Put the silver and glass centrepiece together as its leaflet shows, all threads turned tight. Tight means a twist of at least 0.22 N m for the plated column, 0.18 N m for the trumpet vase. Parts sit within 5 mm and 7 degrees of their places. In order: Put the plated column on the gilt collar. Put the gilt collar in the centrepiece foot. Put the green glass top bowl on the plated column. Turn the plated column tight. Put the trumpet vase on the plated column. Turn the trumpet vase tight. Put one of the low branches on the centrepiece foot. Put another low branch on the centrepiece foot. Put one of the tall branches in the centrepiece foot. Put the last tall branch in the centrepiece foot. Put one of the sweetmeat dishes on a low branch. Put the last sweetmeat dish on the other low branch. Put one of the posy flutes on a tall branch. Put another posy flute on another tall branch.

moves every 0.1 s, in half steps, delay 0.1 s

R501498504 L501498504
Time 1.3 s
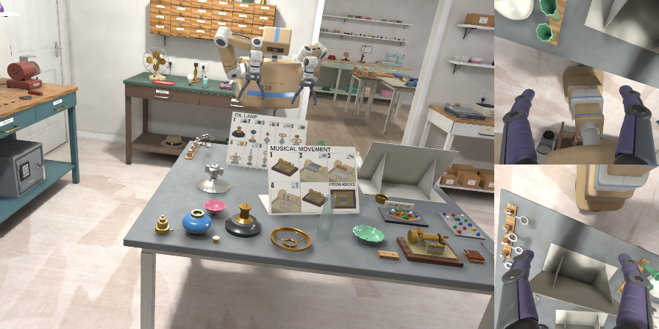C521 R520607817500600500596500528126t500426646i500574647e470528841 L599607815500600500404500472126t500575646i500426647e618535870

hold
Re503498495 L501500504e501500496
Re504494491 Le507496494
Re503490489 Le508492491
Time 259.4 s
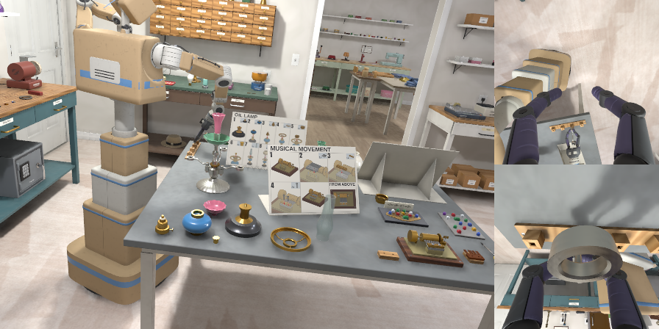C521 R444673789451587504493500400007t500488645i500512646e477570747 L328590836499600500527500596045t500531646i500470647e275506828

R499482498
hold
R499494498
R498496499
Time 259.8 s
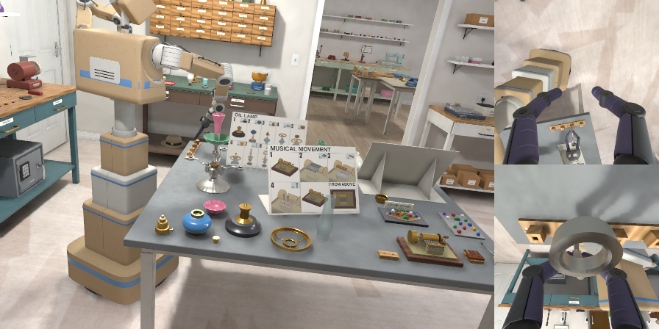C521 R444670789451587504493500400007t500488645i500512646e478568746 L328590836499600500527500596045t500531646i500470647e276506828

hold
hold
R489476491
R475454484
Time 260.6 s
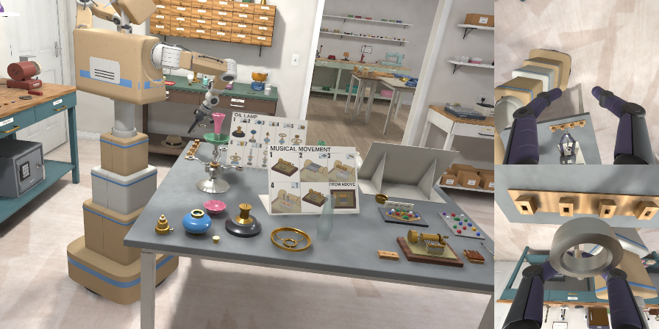C521 R433658784451587504493501400007t500488645i500512646e483562741 L328590836499600500527500596045t500531646i500470647e275506828

R421432458
R426434459e504472499
R440446465
R455458476
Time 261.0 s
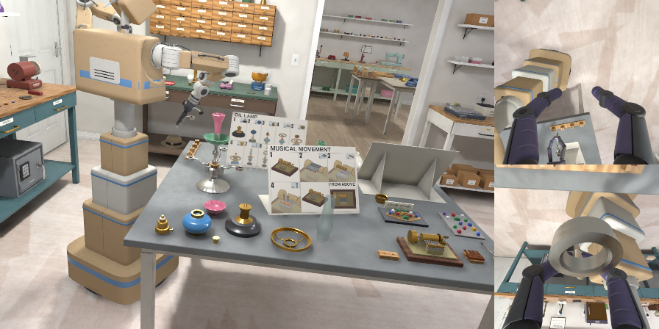C521 R418644775451587505492501400007t500488645i500512646e485556737 L328590836499600500527500596045t500531646i500470647e276506828

R475476486
hold
hold
hold
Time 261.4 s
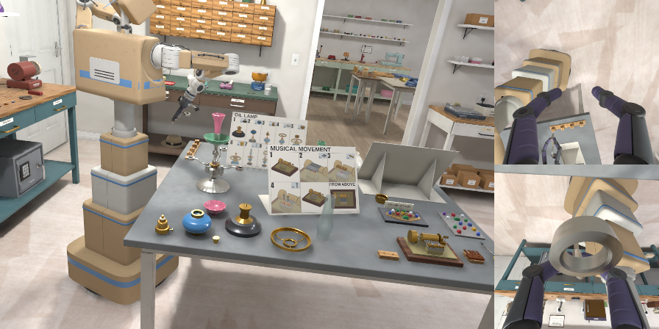C521 R413640773450587504493501400007t500488645i500512646e485554738 L328590836499600500527500596045t500531646i500470647e276506828

hold
hold
B499498492
B496495476
B493492459
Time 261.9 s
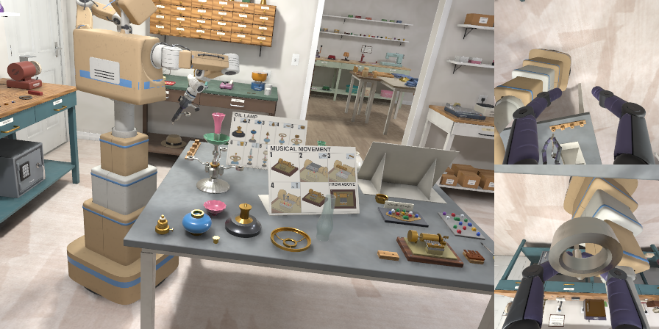C521 R414640773450587504492500400007t500488645i500512646e485554737 L329590836500600500527500596045t500531646i500470647e276506829

B490489445
B489487435
B488486430
B488487433
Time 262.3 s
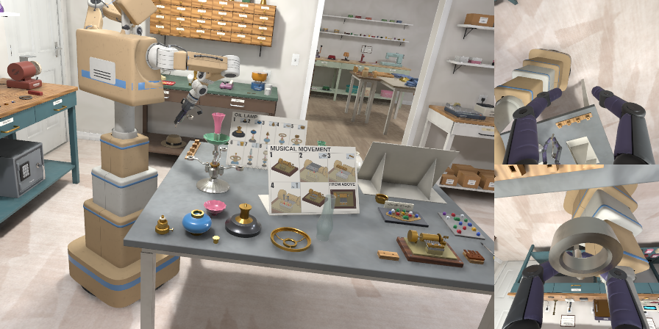C521 R421640758451587512477500403007t500488645i500512646e486554712 L346590833500600500541500591045t500531646i500470647e293506834

B489488437
B491490450
B494493465
B497496481
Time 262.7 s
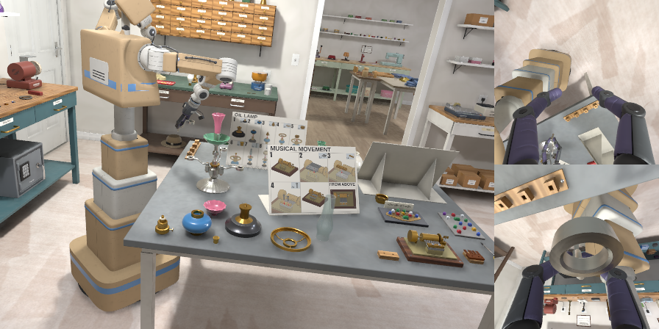C521 R426640739454587520460501408007t500488645i500512646e482554683 L365590827499600500557500582045t500531646i500470647e313506837

B496495488
B491489480
B484481464
B477474448
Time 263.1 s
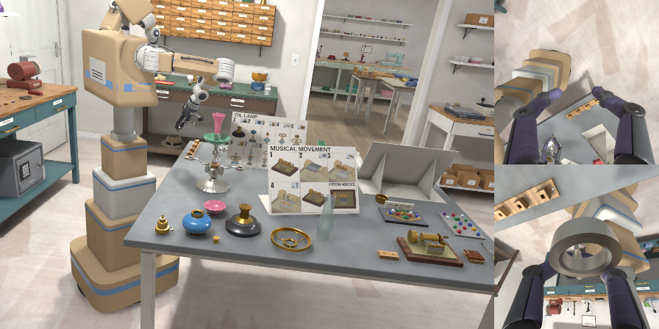C521 R426641733455587522455500411007t500488645i500512646e479554672 L371591824500600500561500579045t500531646i500470647e320507836

B472470439
B469466431
B469466431
B470467435
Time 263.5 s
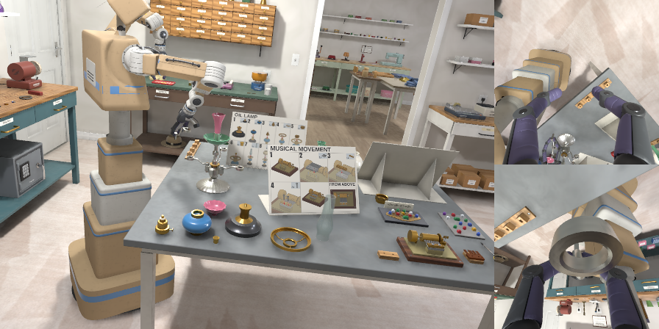C521 R426640703460587530441501419007t500488645i500512646e468554636 L387590802500600501574500567045t500531646i500470647e339506824

B474471443
B481478456
B489487474
Rt500526485i500465478
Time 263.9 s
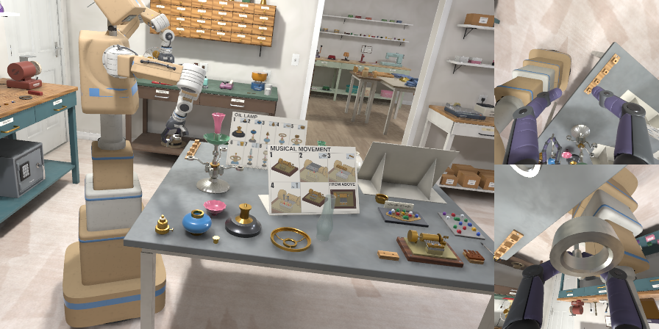C521 R422641676465586537428501430007t500488645i500512646e452554603 L399590780500600501584500554045t500531646i500470647e355506810

R498498507498500501500
hold
R497496497
hold
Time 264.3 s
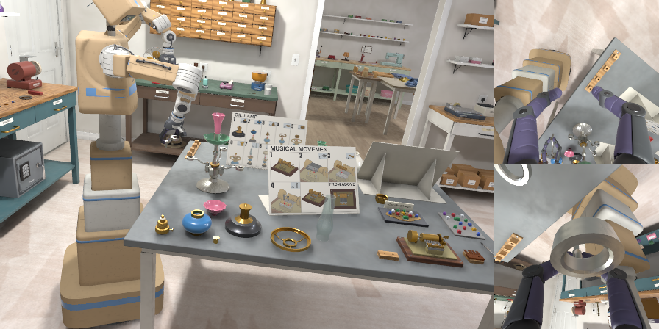C521 R421641675466587536427500432007t500488645i500512646e450554600 L401591779500600500585500553045t500531646i500470647e357507808

hold
hold
hold
R515500481498510499500
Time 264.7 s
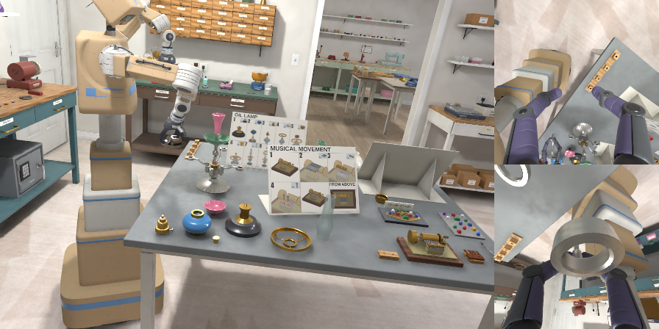C521 R421640674466587537427500432007t500488645i500512646e450554600 L400590778500600501585500553045t500531646i500470647e357506808

R536504458496524499500
R556508436493536498500
R570510425491546498500
R578510425491552498500
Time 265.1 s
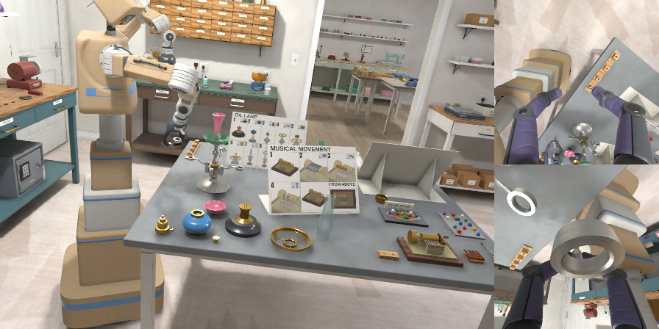C521 R428642667472588539417499444007t500488645i500512646e447554591 L400590779500600500585500553045t500531646i500470647e357507808

R581508428494554500500
R587508435496558499500
R590508445498560499500
R595512455498560499500e484500482
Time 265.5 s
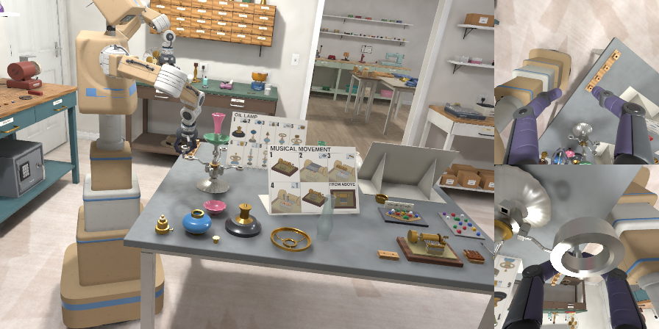C521 R446644652488590543402497479007t500488645i500512646e438554577 L401590778500600500585500553045t500531646i500470647e357507808

R595516470500554500500e503504503
R594524485502546499500e513512517
R585528498504536499500e520520527
R554520513502522499500
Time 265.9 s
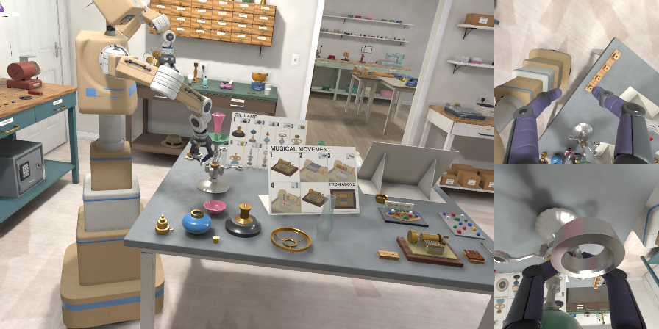C521 R467648646505590544402496519007t500488645i500512646e437555576 L401590778500600501585500553045t500531646i500470647e357507808

R524512524
R507504525
R502502520
R500498513
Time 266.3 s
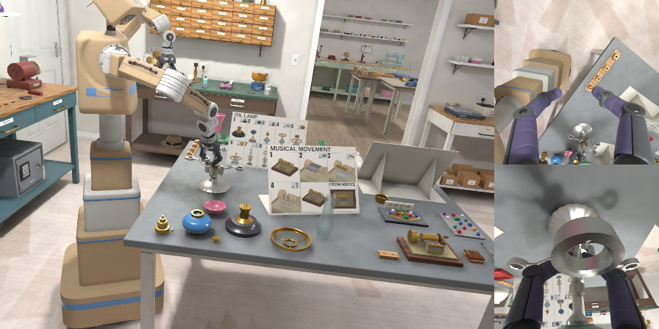C521 R476652649509589545404495528007t500488645i500512646e441558582 L401590778500600501585500553045t500531646i500470647e357506808

R499498504499500498500
hold
hold
hold
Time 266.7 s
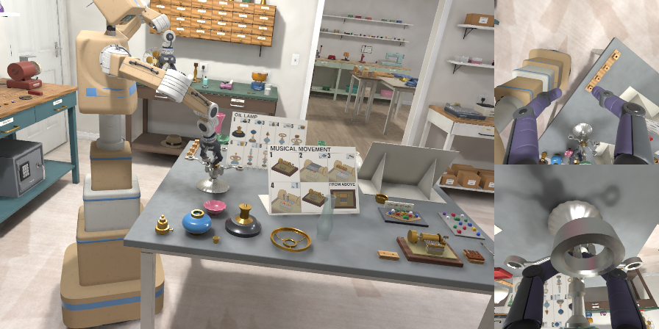C521 R476653651509589544404496528007t500488645i500512646e441558583 L401590778500600501585500553045t500531646i500470647e357506808

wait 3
R496496499
hold
hold
R498496501
R499498504
